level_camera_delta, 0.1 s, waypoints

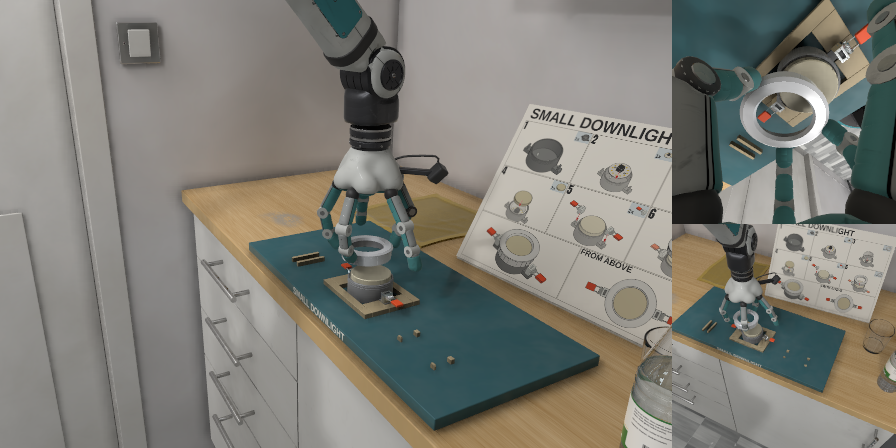R 51 337 816, 0 100 0, -93 0 -36, 74, tips 0 -44 146, 94 -31 143, 27 37 146, -27 37 147, -95 -31 143. Camera 426, 0 35 94, 100 -1 0

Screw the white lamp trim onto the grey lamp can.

R504505472499499500485t500513496i497501502m492489497r508489497l501500500
